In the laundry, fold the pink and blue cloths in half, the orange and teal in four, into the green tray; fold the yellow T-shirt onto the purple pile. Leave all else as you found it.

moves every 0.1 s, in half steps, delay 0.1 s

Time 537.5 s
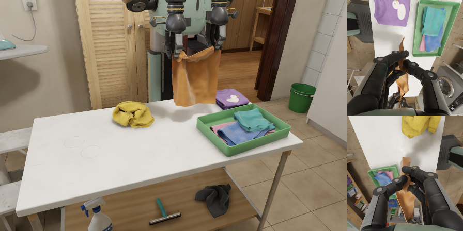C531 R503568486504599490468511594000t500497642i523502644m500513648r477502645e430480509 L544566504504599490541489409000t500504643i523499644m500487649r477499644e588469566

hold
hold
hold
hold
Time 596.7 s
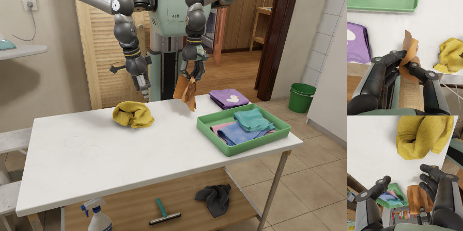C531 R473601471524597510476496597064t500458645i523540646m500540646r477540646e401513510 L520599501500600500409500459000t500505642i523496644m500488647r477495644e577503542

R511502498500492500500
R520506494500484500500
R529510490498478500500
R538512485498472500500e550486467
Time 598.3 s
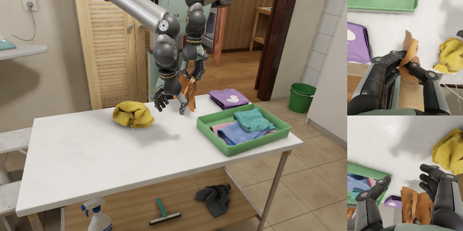C531 R502612458512597523414499551064t500458645i523540646m500540646r477540646e442512492 L520599501500600500409500459000t500505642i523496644m500488647r477495644e577503542

R531510490498476500500e557518493
R522506492498484500500e544522495
R511502498498492500500
R504498503
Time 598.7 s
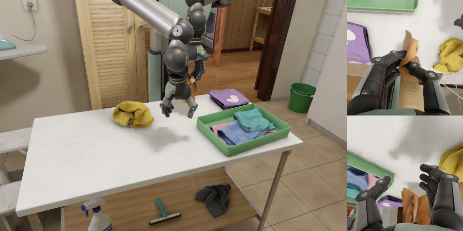C531 R508614455509597524407500536064t500458645i523540646m500540646r477540646e454515490 L520599501500600500409500459000t500505642i523496644m500488647r477495644e577502542

hold
R502498502500500500500
R502498502
hold
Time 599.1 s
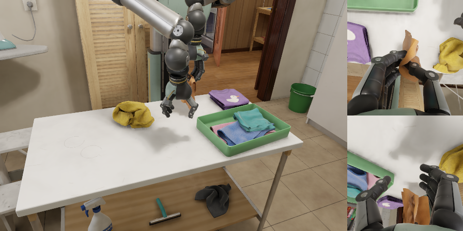C531 R508614455509597524407500536064t500458645i523540646m500540646r477540646e455515490 L520599501500600500409500459000t500505642i523496644m500488647r477495644e577502542

hold
hold
R499498504
R497498504
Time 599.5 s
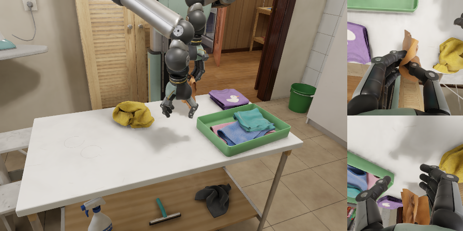C531 R508614455509597524407500536064t500458645i523540646m500540646r477540646e455515490 L520599501500600500409500459000t500505642i523496644m500488647r477495644e577502542

hold
hold
hold
hold
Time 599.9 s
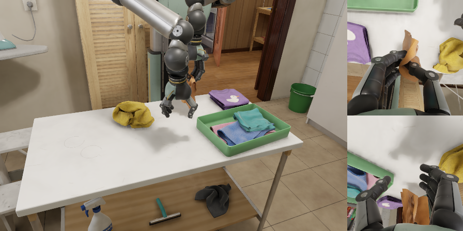C531 R507614455509597524407500536064t500458645i523540646m500540646r477540646e454515490 L520599501500600500409500459000t500505642i523496644m500488647r477495644e577502542

hold
R499494506505502497500t500501500i500499500m500499500r500499500 L502492502
R498490510511504494500t500502500i500498500m500498500r500498500 L501486504
R495484513518508491500i500499500m500499500r500499500 L499478504
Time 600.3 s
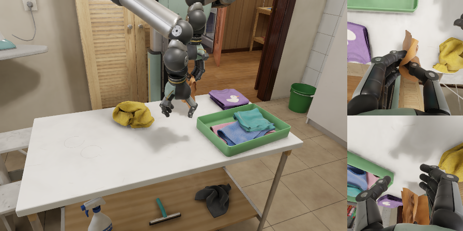C531 R507614456511596526407500537064t500459645i523540646m500540646r477540646e454515490 L520598501500600500409500459000t500505642i523496644m500488647r477495644e577502542

R494482517525510489500t500506499i500497500m500497500r500497500 L501474504
R494480519525512489500t500503500 L502472502
R494480521525512489500i500498500m500498500r500498500 L502472502e492476509
R494478521527512487500t500506500i500496500m500496500r500496500 L500472502
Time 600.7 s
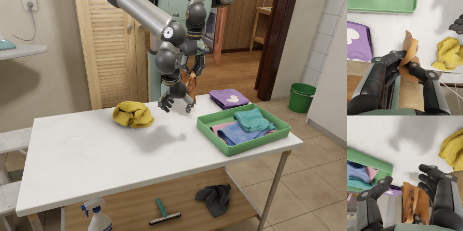C531 R506610459521589541410501544058t500462645i523538646m500538646r477538646e453517490 L520593501500600500409500459000t500505642i523496644m500488647r477495644e577499543

R493480523527512487500t500503500i500497500m500497500r500497500 L501474504
R493480525525510487500t500501500i500499500m500499500r500499500 L501476504
R492480527524510484500t500504500i500498500m500498500r500498500 L501476504e494482507
R494478527524510482500t500501500i500499500m500499500r500499500 L501476504e492478509
